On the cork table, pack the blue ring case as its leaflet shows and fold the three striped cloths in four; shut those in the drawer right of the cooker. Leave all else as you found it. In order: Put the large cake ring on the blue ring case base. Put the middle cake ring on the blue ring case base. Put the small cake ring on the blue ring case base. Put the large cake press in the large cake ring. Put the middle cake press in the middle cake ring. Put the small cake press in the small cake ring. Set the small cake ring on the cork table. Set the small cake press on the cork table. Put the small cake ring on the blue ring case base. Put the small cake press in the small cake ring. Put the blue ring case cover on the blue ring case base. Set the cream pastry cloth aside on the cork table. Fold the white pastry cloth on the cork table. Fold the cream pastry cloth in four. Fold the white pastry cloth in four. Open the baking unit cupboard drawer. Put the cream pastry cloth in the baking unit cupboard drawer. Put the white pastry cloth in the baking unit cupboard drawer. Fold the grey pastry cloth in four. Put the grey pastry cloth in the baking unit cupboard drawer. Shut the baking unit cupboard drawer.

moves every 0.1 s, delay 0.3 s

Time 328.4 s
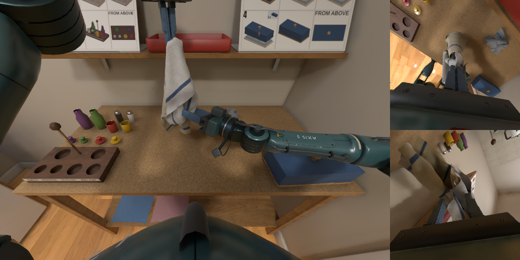C542 R495561342420500559443469424047e611554288 L485515356500600500591500541003e459496295 E500541

hold
R500500500500500500460
R500500500500500500460
R500500500500500500460
R500500500500500500490
R500500500500500500490
R500500500500500500473
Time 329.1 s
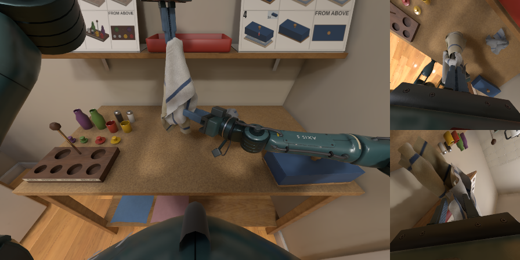C542 R495561342420500560443469424033e611554288 L485515356500600500591500541003e459496295 E500541

hold
hold
hold
hold
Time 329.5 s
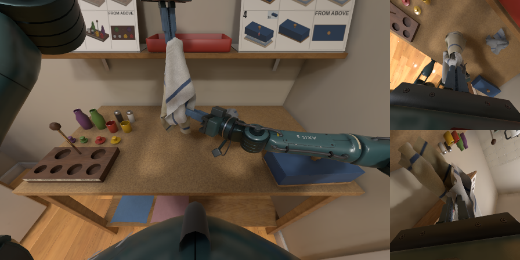C542 R495561342420500560443469424003e611554288 L485515356500600500591500541003e459496295 E500541

hold
hold
hold
hold
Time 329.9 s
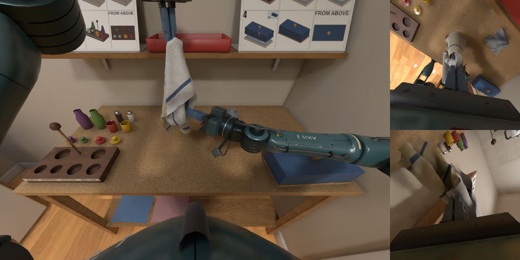C542 R495561342420500560443469424002e611554288 L485515356500600500591500541003e459496295 E500541

hold
hold
R501499498500497495500 L496504500500501500500
R503497497499494489500 L493508499500503500500
R504495496499492487500 L490510498501504500500
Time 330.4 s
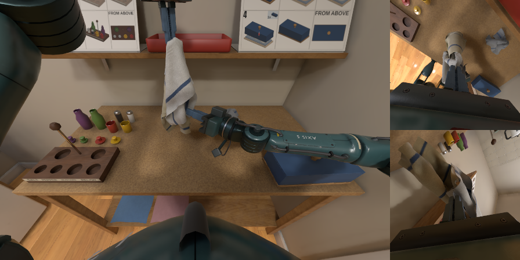C542 R495561342420500560443469424002e611554288 L485515356500600500591500541003e459496295 E500541

R505495496499493487500 L491510499501504500500
R505496496498493488500 L491509499500504500500
R505496496498493487500 L491510499500504499500
R505496496499493487500 L491510499500503499500
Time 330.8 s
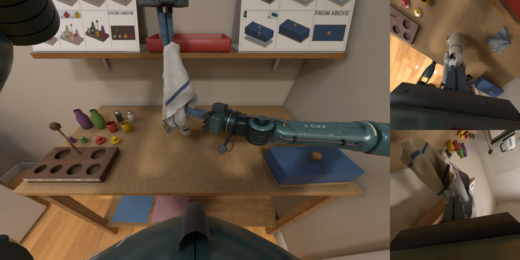C542 R496560341416511553446475420002e613543288 L482518356500600500592500538003e450493295 E500541

R505496496499493487500 L491510499500503500500e487497497
R505496496499492488500 L491510499500504501500
R506496497499493488500 L491509498500504500500
R506496496499493487500 L491509499500504500500
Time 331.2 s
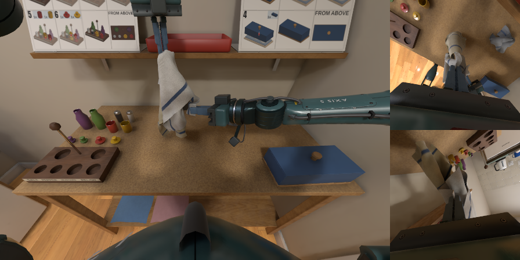C542 R498558339415527545450483415002e612522286 L478522355500600500594499533003e442492294 E500541

R506495496499493487500 L491510499500504500500
R506496496499493487500 L491511499500504500500
R506496497499493487500 L491510498500504500500
R506496496499492487500 L491510498500504500500
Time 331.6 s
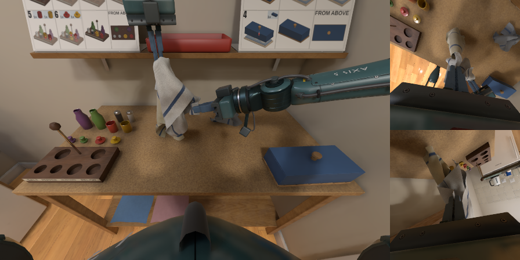C542 R501556338417543535457490410002e606503282 L474527355500600500596500527003e436491293 E500541

R507496496499493488500 L491510499500504500500
R507496497499493488500e485483493 L491510499500504500500
R506495497499493487500e487488495 L492510498500504500500
R505494496500491488500e491493498 L493511498500506500500
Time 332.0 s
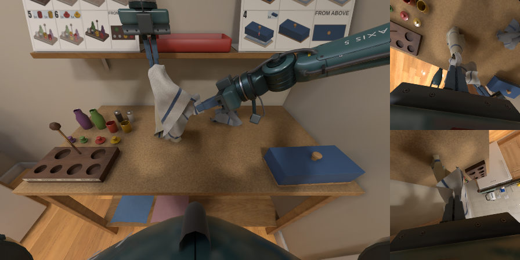C542 R504554336424559526465496406002e597489277 L470531354500600500598500521003e430492293 E500541

R504493496501489490500e495498501 L493512497500508500500
R503493498502489491500e497500503 L494512496500508500500
R502493498502489491500e497502505 L494513496500508500500
R503492497502488490500e497503506 L494513496500509500500
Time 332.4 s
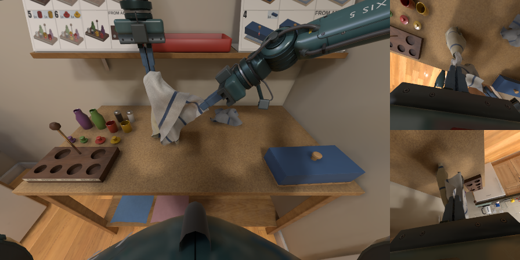C542 R507552335434574516478501403002e592484275 L467537353500600500599500513003e424493292 E500541

R503492497502488490500e497503506 L494513496500509500500
R503492498502489491500e496503507 L494512496500509500500
R503492498501489491500e495504508 L494512496500509500500
R503492498501488490500e495504508 L494513496500509500500
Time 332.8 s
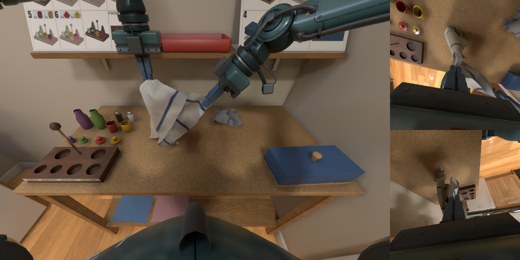C542 R508549334442581509493505400002e591484276 L464542352500600500600500502003e420494291 E500541

R503492498502488490500e494504508 L494513496500509500500
R503492498502489491500 L494512496500509500500
R504492498502489491500 L494512495500509500500
R504492498501489490500 L494513496500509500500e491502497
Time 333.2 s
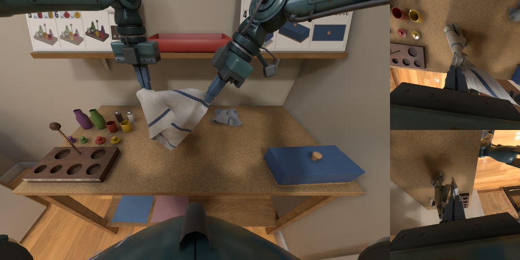C542 R509545333453588501511507401002e589486280 L462547350500600500599500489003e415496291 E500541

R504492498501488490500 L494514496500509500500
R504491498502488490500 L493512497500509501500
R505491498502489490500 L493511497501508501517
R506491498502489490500 L493509498501505501500
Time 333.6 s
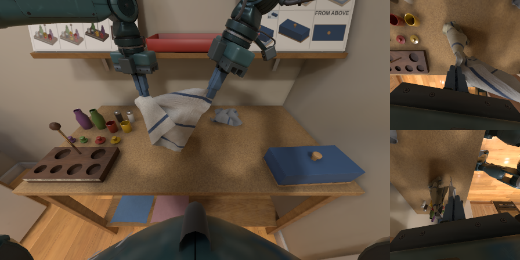C542 R511542332468595497530507405002e582485282 L459553348501600500597499474003e411499290 E500541

R506490499501488491500 L494506499500502501532
R503491499501488491500 L498502499
R503492500502489491500 L498499498
R501493501504488492500 L497498496502503499500
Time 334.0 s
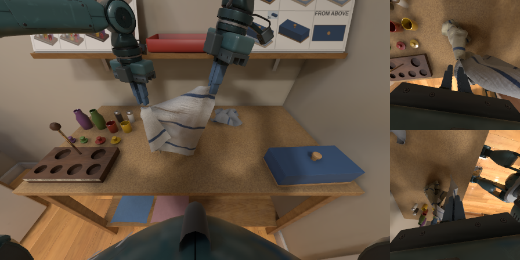C542 R513538331482598495546504411002e577483282 L457558346501600500594499465021e408500289 E500541

R499492502506487494500 L496497493503506498500
R497493502507487496500e493494494 L494496492503508498500
R497493503507488496500 L493496491503508498500
R497494503507487496500 L493496490503508498500
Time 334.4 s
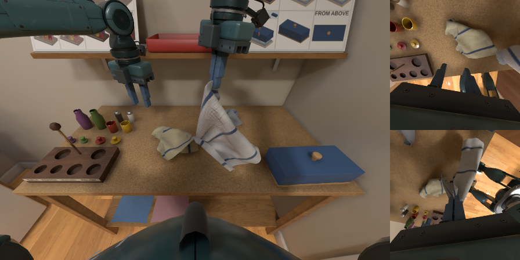C542 R513535331495600497561500421002e572482282 L456557345501600502593499462040e405500287 E500541

R497493503508487496500 L493496491503508498500
R497493503508487496500 L493496491503507498500
R497493503507487496500 L493496490503507498500
R496494503506487496500 L492495490504508498500
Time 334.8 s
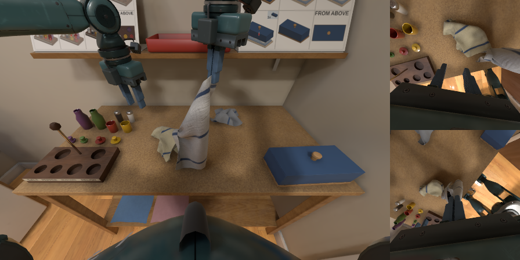C542 R512531332501600507575504434002e570479280 L453556341505600506587499451040e398501283 E500541

R496494503507487496500 L492495491504508498500e486502486
R496493503507487496500 L493496491503508498500e487502486
R497492503507488497500 L493496490503508498500
R497493504507488497500 L493496490503507498500
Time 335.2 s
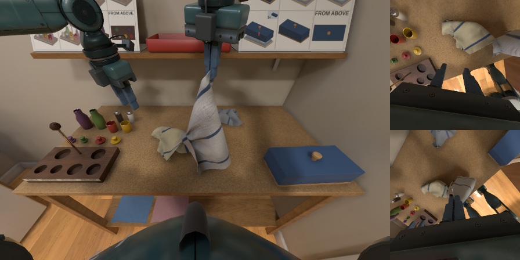C542 R511529334505598518586505450002e569478279 L450554337509599511581499442040e392503277 E500541

R496493504507487496500 L493496490503507497500
R496493503507487496500e499496494 L493496490503508497500
R496493503507487496500 L493496491503508498500
R497493503507487496500 L493496492503508498500
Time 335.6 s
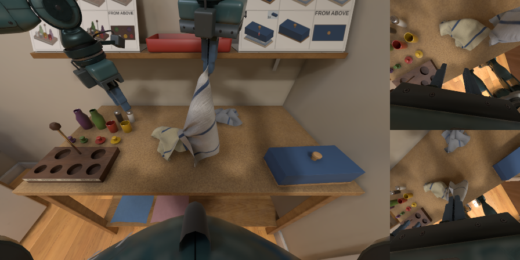C542 R509526335505596529594504467002e569477277 L447552333513598514574499433040e386505271 E500541

R497494503507488496500 L495497493502507498500
R497496501504493498500 L496498494501504499500
L497499496
R500499501500499500500
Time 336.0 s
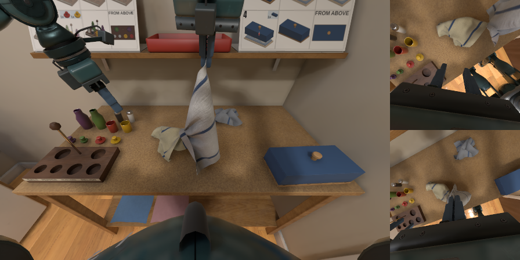C542 R508523337505592538599501484002e569476275 L445550329518597516567500425040e382508268 E500541

R500500501
hold
hold
hold
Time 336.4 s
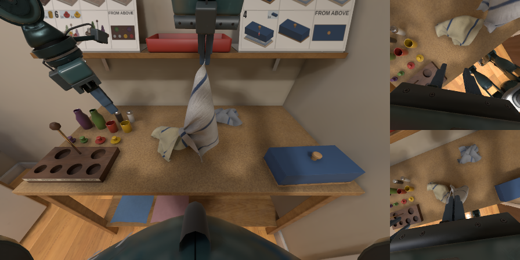C542 R507522337504591542600500491002e570476275 L443550328520597517564500423040e380509266 E500541

hold
hold
hold
hold
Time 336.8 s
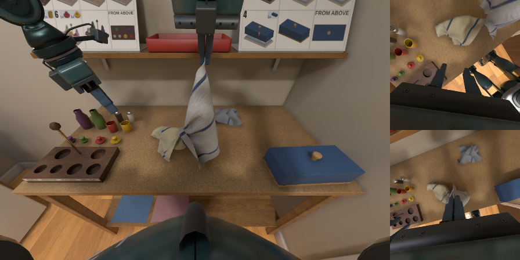C542 R507522337504591542600500491002e570476275 L443550328520597516564500423040e380509266 E500541

hold
hold
hold
hold
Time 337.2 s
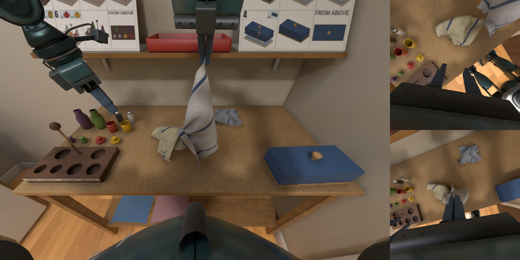C542 R507522337504591542600500491002e570476275 L443550328520597516564500423040e380509266 E500541

hold
hold
hold
hold
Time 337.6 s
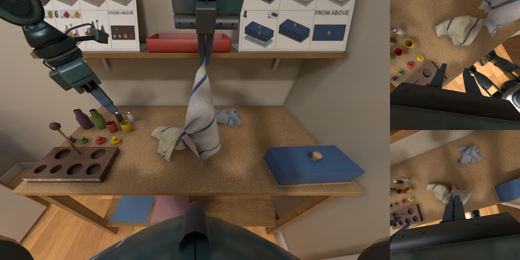C542 R507522337504591542600500491002e570476275 L443550328520597516564500423040e380509266 E500541

hold
hold
hold
hold
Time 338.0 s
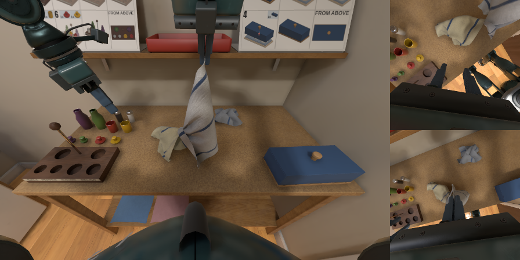C542 R507522337504591542600500491002e570476275 L443550328520597516564500423040e380509266 E500541

hold
hold
hold
hold
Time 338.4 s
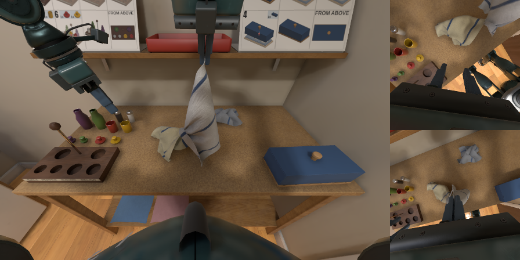C542 R507522337504591542600500491002e570476275 L443550328520597516564500423040e380509266 E500541

hold
hold
hold
hold
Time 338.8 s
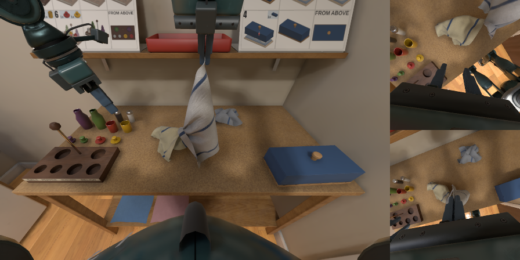C542 R507522337504591542600500491002e570476275 L443550328520597516564500423040e380509266 E500541

hold
hold
hold
hold
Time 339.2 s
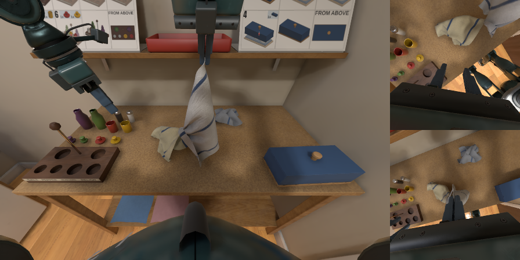C542 R507522337504591542600500491002e570476275 L443550328520597516564500423040e380509266 E500541

hold
hold
hold
hold
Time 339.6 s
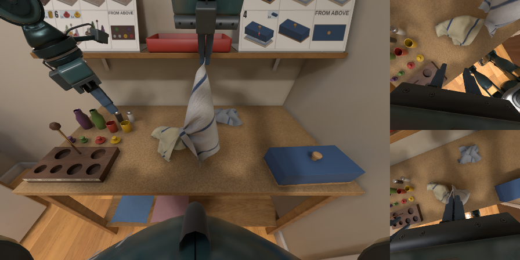C542 R507522337504591542600500491002e570476275 L443550328520597516564500423040e380509266 E500541

hold
hold
hold
hold
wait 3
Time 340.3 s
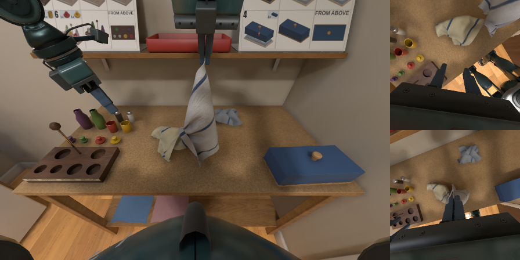C542 R507522337504591542600500491002e570476275 L443550328520597516564500423040e380509266 E500541

hold
R500498499500498500500 L501500501498494501500
R500496499500495500500 L502499502495488501500
R501496499500494500500 L503499503493486502500
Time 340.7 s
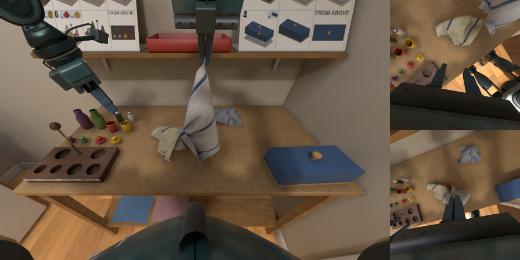C542 R507522337504591542600500491002e570476275 L443550328520597516564500423040e380509266 E500541

R501497500499494500500 L503499503493486502500e511488508
R500496500499493499500 L503500503493485502500
R500496499499493499500 L502499503494485501500
R500496499500494500500 L502500503494486501500
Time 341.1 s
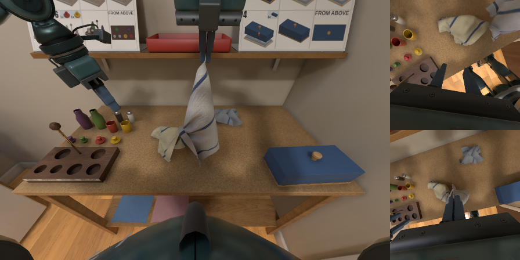C542 R507520337501591542600500498002e572476275 L444549329515598511577496437040e384505269 E500541

R500496499500494500500 L503499503494486502500
R500496499499494500500 L503499503493485502500
R500496499499494500500 L503499503493485502503
R500496499499494500500 L503499503493486501500e512492507
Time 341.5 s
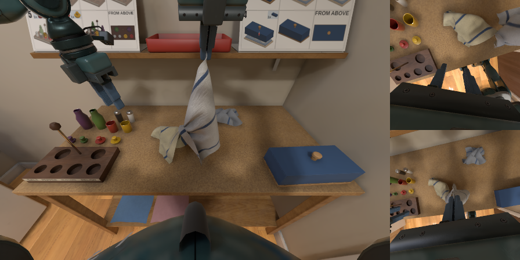C542 R507519336498591541600499507002e573477276 L445549330511599505588493453040e387503272 E500541

R500496499500494500500 L503499503494486501500
R500496499500494500500 L503499502494486502500
R500496499499493500500 L503499502493486502500
R500497499499493500500e502500500 L503499503493485502500
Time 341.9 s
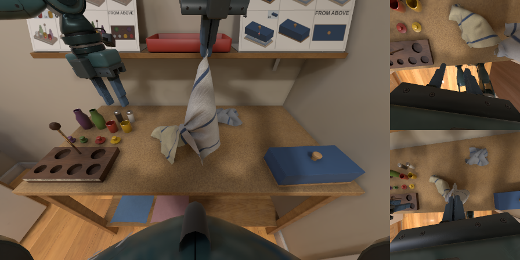C542 R507517336494592539599499517002e575478276 L446548332508600497597491477043e394499276 E500541

R500497499499494500500 L503499503494485502500
R500496499500494499500 L503499502494486502500
R500496499500494499500 L504499502493486501500
R501496499499494500500 L503499503493486501500
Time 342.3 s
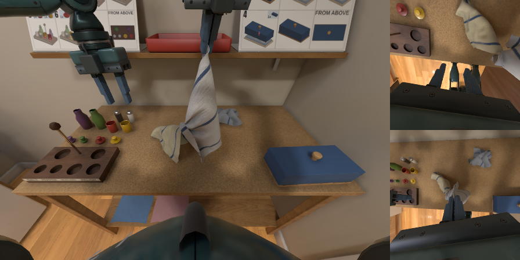C542 R507516335491592538597499525002e576478277 L447548332506599489600493497043e397498279 E500541

R501496499499494500500 L503499503494486502503e511496506
R500496499500494500500 L504500502494486502500
R500496498500494500500 L505501503494486501500
R500496499499493500500 L506503504493486497500
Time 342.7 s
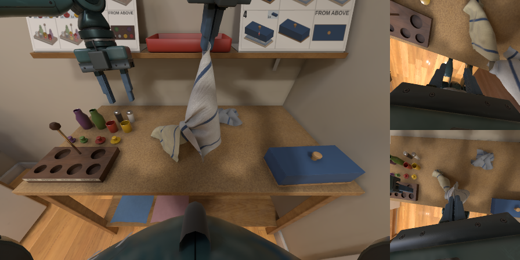C542 R507514335488593536594499533002e577479277 L449548334507598481598496518043e401497282 E500541

R500496499499493500500 L508504505493487493500e496515509
R500496499499494500500 L508505505494488490500
R500496499500494499500 L508506505494488490500
R500496499500494499500 L510505505494488490500e494515505
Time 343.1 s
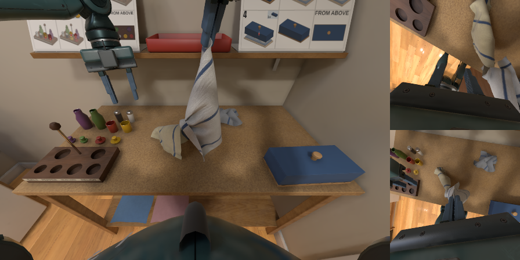C542 R507512335485593534591499542002e578480278 L451548335514596474592498539046e405497285 E500541

R501496499499494500500 L510505506494488490500e492519506
R500496499499494500500 L509506506494488490500e492518505
R500496499499494500500 L509506506494488490500e492518504
R500497498500494500500 L509506506494488490500e491519503
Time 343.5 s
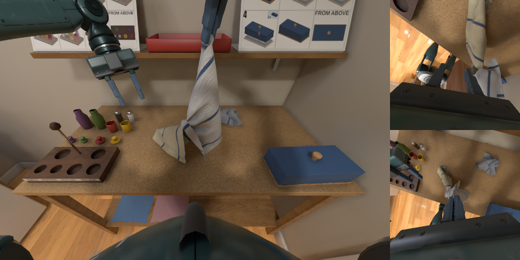C542 R507510334482593531586499551002e579481279 L456551338535589469581488557046e401506289 E500541

R501496499500493500500 L509505507493487490500e490521502
R500496499499493500500 L509505507494487490500e490522502
R500496499499494500500 L509505507494488490500e491522501
R500497499500494499500 L509505507494488490500e491522500
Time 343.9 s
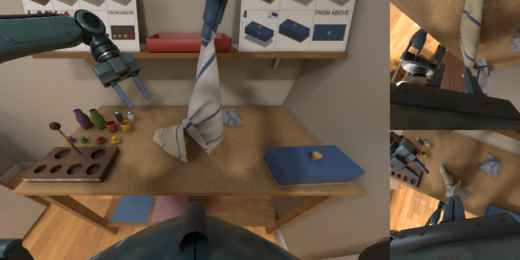C542 R508509334480593529581499559002e580482279 L460553340553579469567483572046e398514290 E500541

R500497499500494499500 L509505507494488490503e491522500
R500498499 L508505507494488490500e490522497
L508505507494488490500e492523499
R500499499 L508505507494488491500e492522497
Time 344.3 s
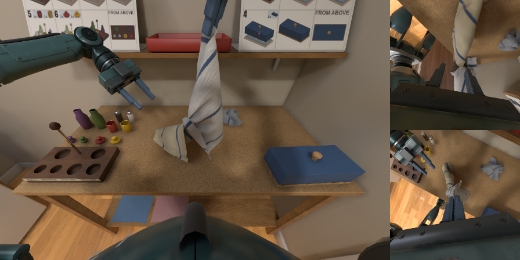C542 R508507333478594527576499565002e580482280 L463555343567569473553482583046e395521290 E500541

L508505508494488491500e493522497
L508505508494488490500e493522496
L508505508494488490500e493522495
L507504509494487490500e492520494
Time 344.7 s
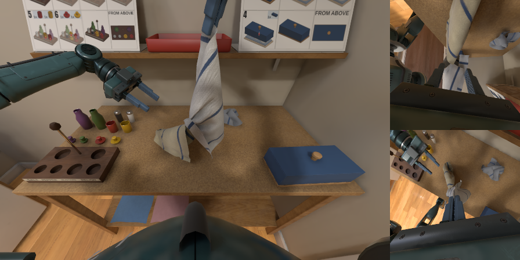C542 R508507333478594526575500566002e580482280 L467557346580557480534484593049e391531289 E500541

L507505508494488490500e494521493
L507505508493488490500e494522492
L507504509494488490500e495521492
L507504509494488490500e496522492
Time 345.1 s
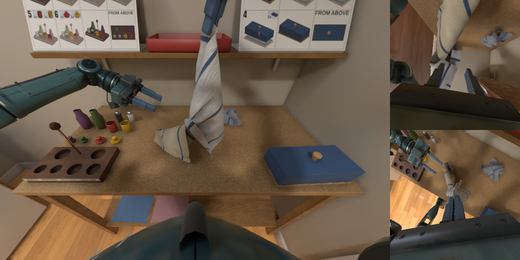C542 R508507333478594526575500566002e580482280 L471560350591541493513490599049e388542287 E500541

L505503507494488491500e496520492
L503503505496493494500e498513495
L502502503e501508499
hold
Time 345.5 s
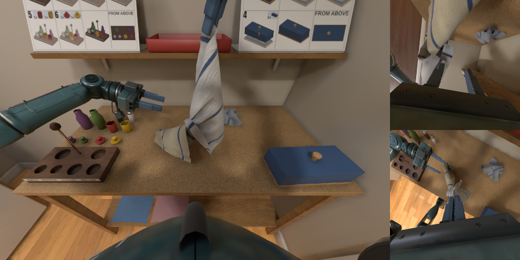C542 R508507333478594526575499566002e580482280 L473562353596529504496498600049e386549285 E500541

hold
R500500500
hold
hold
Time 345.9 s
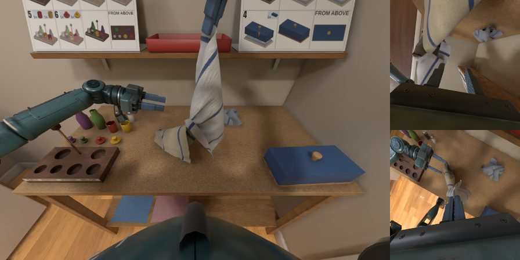C542 R508507333478594526575499566002e580482280 L474562354596526508492500600049e386553284 E500541

R494500501 L496499501500500501500
R488500503 L491499502500501501500
R485500503500499500500 L489499502500502501500e501504500
R485500503 L489499502500502501500e502505501
R486500503 L490499502500502502500e502502502
R485500503 L490499502500502502500
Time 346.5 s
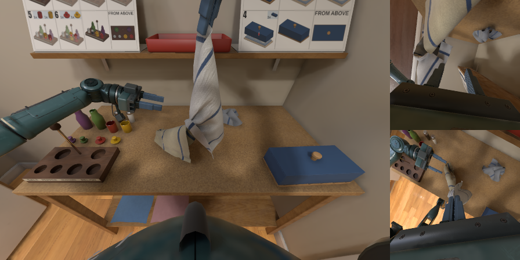C542 R504507334478594526575499566002e577482281 L472562355596527507493500600049e386553284 E500541

R485500503 L490500503500502502500
R485499503 L490499503500502501500
R486499503500499500500 L490499502500502501500
R486500503 L490498502500502502500
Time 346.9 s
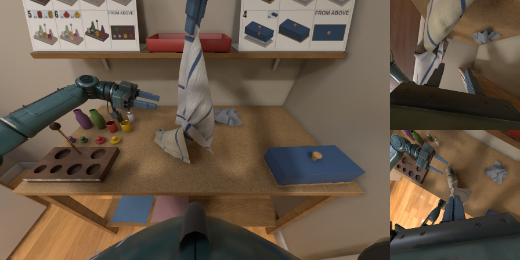C542 R498507335477594526574500567002e571482283 L467561356596529504496500600049e387554284 E500541

R486500503 L490498502500502502500
R485500503 L490499502500502501500
R485500503e485499500 L490500502500502501500
R486500503e485499500 L490499503500502502500
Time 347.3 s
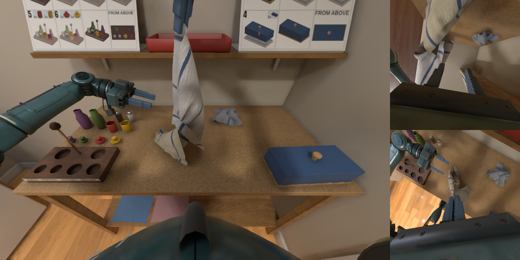C542 R492507336477594526574500567002e565482284 L463560357595531501499500600049e387553285 E500541

R487499503e486500501 L491499502500502502500
R489500503500499501500e488502502 L492499502500502501500
R492500502 L494500501
R495500501 L497500501
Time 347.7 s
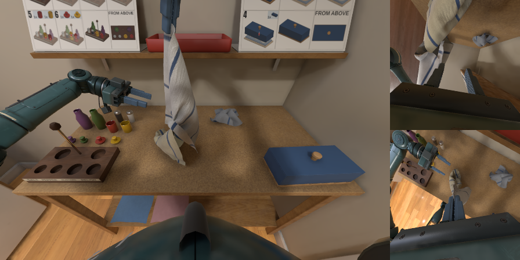C542 R485507338477594526574500567002e557483285 L458560358594534498502500600049e389551287 E500541

hold
hold
L500500500
hold
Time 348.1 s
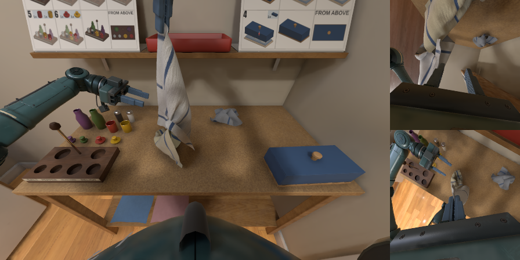C542 R483507338476594525573500568002e555483285 L457560358594534497503500600049e389551287 E500541

hold
hold
hold
hold
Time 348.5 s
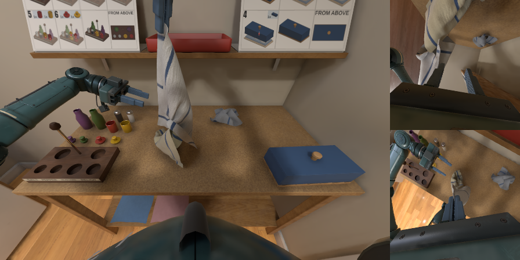C542 R483507338476594526574500568002e555483285 L457560358594534497503500600049e389551287 E500541

hold
hold
hold
hold
